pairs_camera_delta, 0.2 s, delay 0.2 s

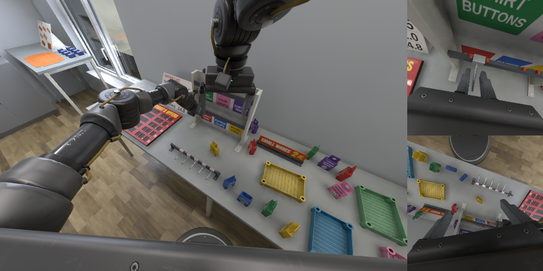R 61 -75 409, 0 66 76, -100 -5 4, 110. L -20 -135 838, 33 18 93, 83 42 -38, 22. Base. Camera 693, 0 -65 -76

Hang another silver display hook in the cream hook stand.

R: position x=+0 y=+0 z=+0 | L: position x=-43 y=+43 z=-51 | base forward=+0 left=+0 turn_left=+0.0
